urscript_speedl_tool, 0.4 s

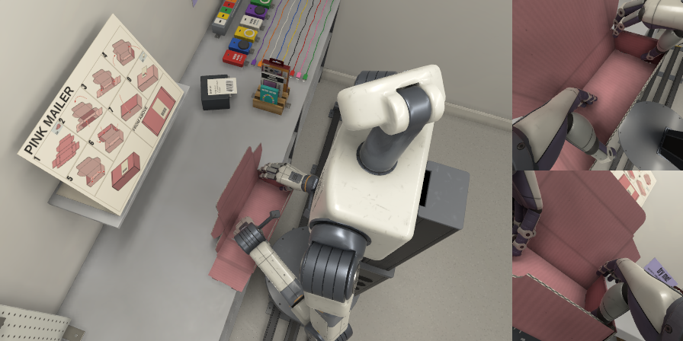R 75 1309 558, -46 84 27, -78 -53 33, 82, tips 16 1 124, 21 94 125, 3 102 125, -12 96 121, -27 93 108. L 25 1323 366, 39 92 -11, 55 -33 -77, 96, tips 17 10 122, 21 -106 124, 5 -107 125, -14 -107 121, -28 -104 102. Base. Camera 2122, 1 91 42, 100 -1 0

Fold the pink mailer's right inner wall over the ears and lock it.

speedl(in_tool([0.000, -0.003, 0.003, 0.02, -0.01, 0.01]), a=5) # right
rq_move(76) # right
set_thumb([0.000, 0.000, 0.000]) # right
set_index([0.000, 0.000, 0.000]) # right
set_middle([-0.001, -0.015, -0.001]) # right
set_ring([0.000, 0.000, 0.000]) # right
set_little([0.000, 0.000, 0.000]) # right
speedl(in_tool([0.000, 0.000, 0.000, 0.00, 0.00, 0.00]), a=5) # left
rq_move(0) # left
set_thumb([0.000, 0.000, 0.000]) # left
set_index([0.000, 0.000, 0.000]) # left
set_middle([0.000, 0.000, 0.000]) # left
set_ring([0.005, 0.002, 0.003]) # left
set_little([0.000, 0.000, 0.000]) # left
set_base([0.000, 0.000, 0.000])
